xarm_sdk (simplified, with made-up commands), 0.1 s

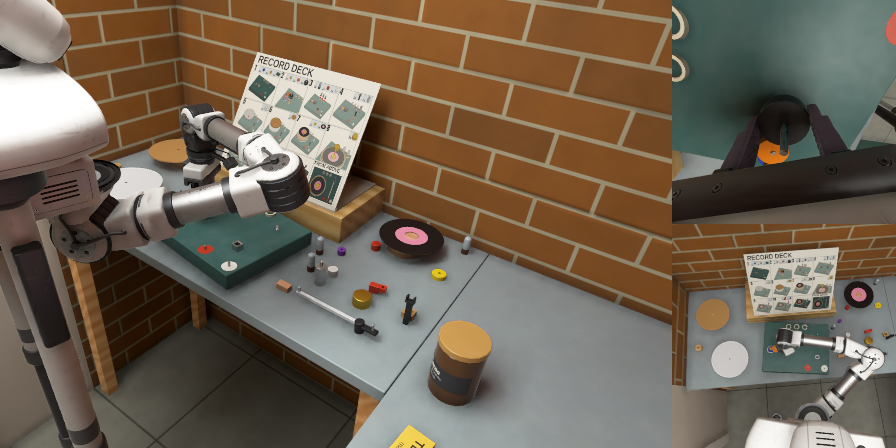R 553 151 89, 0 -1 -100, -81 -58 1, 53. Base. Camera 30 -835 719, 61 60 -52, 73 -68 8
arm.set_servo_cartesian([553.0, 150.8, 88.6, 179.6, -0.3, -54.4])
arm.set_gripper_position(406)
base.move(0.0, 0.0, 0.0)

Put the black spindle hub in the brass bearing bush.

arm.set_servo_cartesian([553.1, 150.8, 84.2, 179.6, -0.3, -54.3])
arm.set_gripper_position(329)
